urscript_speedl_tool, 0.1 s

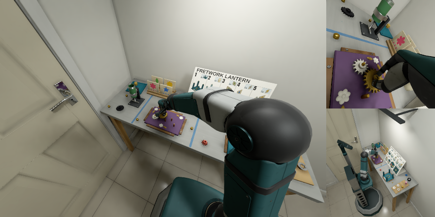R -2 576 464, 2 100 1, -38 0 92, 5, tips 16 32 124, 16 60 125, 6 44 63. Base. Head 25 49. Camera 622, 0 75 66, 100 0 0

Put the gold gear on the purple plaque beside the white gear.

speedl(in_tool([0.000, -0.002, 0.023, 0.00, 0.00, 0.00]), a=5)
rq_move(255)
set_thumb([0.000, 0.000, 0.000])
set_index([0.000, 0.000, 0.000])
set_middle([0.000, 0.000, 0.000])
set_base([0.000, 0.000, 0.00])
set_head([0.00, 0.00])
